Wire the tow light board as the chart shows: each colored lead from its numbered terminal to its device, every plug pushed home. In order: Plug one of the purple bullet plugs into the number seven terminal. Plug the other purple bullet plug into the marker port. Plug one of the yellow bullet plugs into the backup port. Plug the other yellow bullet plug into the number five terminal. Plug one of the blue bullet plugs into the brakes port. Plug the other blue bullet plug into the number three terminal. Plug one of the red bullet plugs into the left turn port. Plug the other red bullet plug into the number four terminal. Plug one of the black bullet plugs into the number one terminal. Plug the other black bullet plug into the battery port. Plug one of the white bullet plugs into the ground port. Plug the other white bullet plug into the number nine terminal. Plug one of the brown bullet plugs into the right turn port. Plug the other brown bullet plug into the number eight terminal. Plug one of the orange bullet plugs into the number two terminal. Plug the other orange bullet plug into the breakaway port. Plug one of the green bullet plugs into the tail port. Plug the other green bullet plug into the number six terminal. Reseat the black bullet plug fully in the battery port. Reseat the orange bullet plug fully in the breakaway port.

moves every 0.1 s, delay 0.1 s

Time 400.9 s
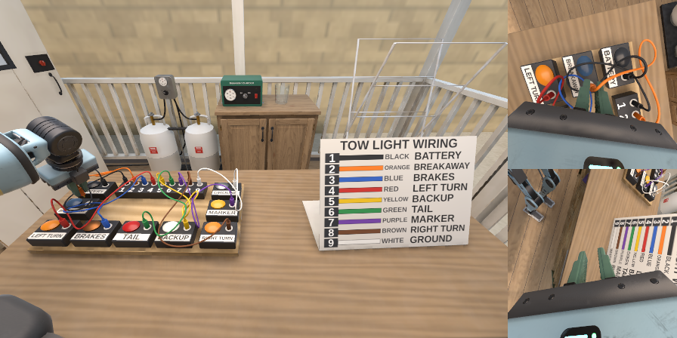C535 R606565280449582526455449573021e641557199 L368603360466593516543500590011e366551277 E517535

L500511500
L500508500
L500504500
L500502499
L499500496
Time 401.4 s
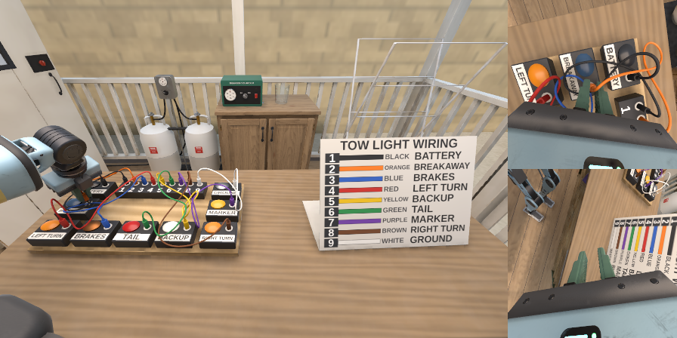C535 R606565280449582526455449573021e641557199 L368608360466593516543500590011e366552277 E517535

L498500493
L498500491
L498501491
L498501490
L498501490
